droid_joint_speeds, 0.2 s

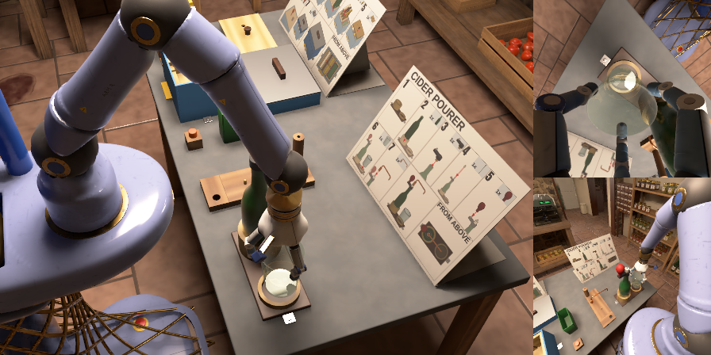R joints 22 30 -8 121 8 30 -137, 402 -187 150, 0 1 -100, -19 98 1, 80, tips 0 -47 147, 41 23 146, -43 24 146. Torso joints 590. Base. Camera 167 -788 1107, 21 63 -75, 95 -32 0

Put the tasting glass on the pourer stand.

[-0.08, 0.02, -0.03, 0.06, -0.03, -0.09, 0.07, 0.54, 0.000, 0.000, 0.000, 0.000, 0.000, 0.000, 0.000, 0.000, 0.000, 0.000, 0.000, 0.000, 0.00]
